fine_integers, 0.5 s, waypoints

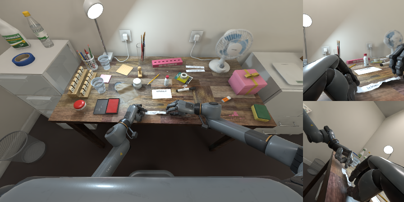R 469 -110 23, 15 60 -78, 19 76 62, 12, tips 17 34 123, 25 62 125, 6 62 125, -13 41 66. L 481 40 21, 44 -61 -65, -84 -3 -54, 0, tips 24 -43 81, 23 -47 124, 6 -44 75, -13 -40 67. Base. Head 0 55. Camera 122 0 633, 57 0 -82, 0 -100 0
46852,-10997,2275,3622,28692,9997,1180,1717,3387,12294,2485,6186,12472,560,6250,12462,-1314,4056,6647,48085,3987,2096,18072,-21374,12758,0,2361,-4346,8074,2347,-4705,12376,560,-4385,7534,-1312,-4039,6663,0,0,0,-14,9583

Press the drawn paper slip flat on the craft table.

46717,-11506,2552,3626,28696,9992,1643,1614,2920,12408,2446,6178,12466,560,6147,12462,-1318,4056,6659,48095,3981,2086,18072,-21374,12758,0,2379,-4377,7997,2324,-4728,12372,560,-4422,7546,-1310,-4040,6654,0,0,-3,-5,9576
